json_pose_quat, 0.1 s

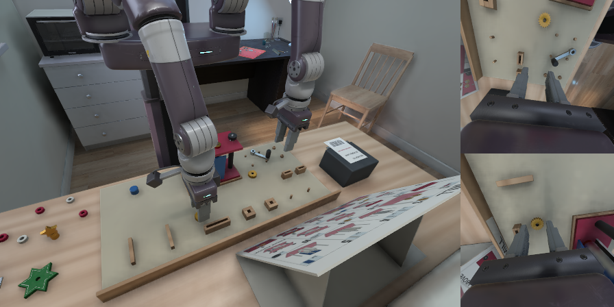R 514 -92 45, 0 0 -100, -100 -2 0, 37. L 439 207 112, 0 -1 -100, -100 1 0, 37. Base. Camera 815 -184 497, -67 37 -65, 44 90 5
{"right": {"position": [0.514, -0.092, 0.045], "rotation": [0.002, 0.715, -0.699, 0.002], "gripper": 0.037}, "left": {"position": [0.439, 0.207, 0.112], "rotation": [0.003, 0.703, -0.712, 0.002], "gripper": 0.037}, "base": [0.000, 0.000, 0.000]}

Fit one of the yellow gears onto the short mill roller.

{"right": {"rotation": [0.001, 0.715, -0.699, 0.001]}, "left": {"position": [0.440, 0.211, 0.095], "rotation": [0.003, 0.727, -0.687, 0.001]}}
